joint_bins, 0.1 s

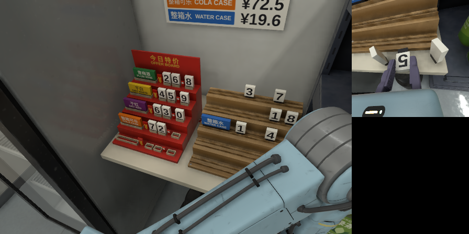R joints 45 58 -7 139 92 101 -43, 431 -209 35, 93 16 -33, 17 -99 0, 30. Torso joints 575. Base. Camera 78 -176 678, 63 36 -69, 41 -91 -11

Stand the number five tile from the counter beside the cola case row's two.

122 118 126 132 126 121 124 71 128 128 128 128
